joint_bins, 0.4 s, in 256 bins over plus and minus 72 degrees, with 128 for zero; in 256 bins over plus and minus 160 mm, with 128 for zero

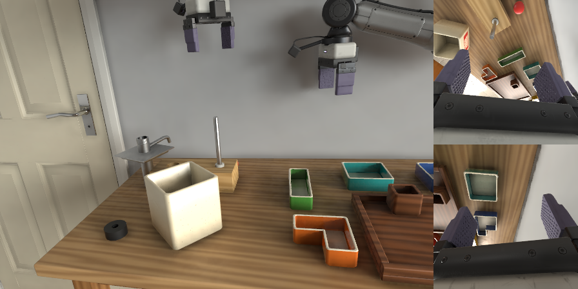R joints -2 13 -31 116 11 -108 -21, 322 -125 230, 0 0 -100, 83 -56 0, 94. L joints 57 28 -72 95 62 -93 62, 512 109 354, 0 0 -100, 0 -100 0, 94. Torso joints 774. Base. Camera -103 551 361, 77 -54 -33, -60 -80 -8

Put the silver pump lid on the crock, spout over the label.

128 128 128 128 128 128 128 255 128 128 128 128 128 128 128 255 128 133 132 126
